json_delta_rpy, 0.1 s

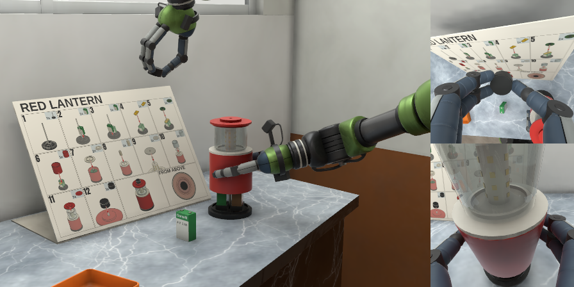R 570 -144 764, 93 19 -31, 20 -98 0, 89, tips 0 -53 146, 12 53 146, -12 53 146. L 726 -60 983, 26 32 -91, -9 -93 -36, 22, tips 0 20 144, 12 -19 146, -12 -19 146. Base. Camera -336 787 1095, 70 -68 -21, -69 -72 0

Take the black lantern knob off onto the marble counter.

{"right": {"position": {"x": -0.1, "y": -0.1, "z": 12.3}, "grip": 0.59}, "left": {"position": {"x": -5.2, "y": 7.1, "z": -1.2}, "rotation": {"roll": 2.6, "pitch": -1.3, "yaw": -9.4}, "grip": 0.06}}
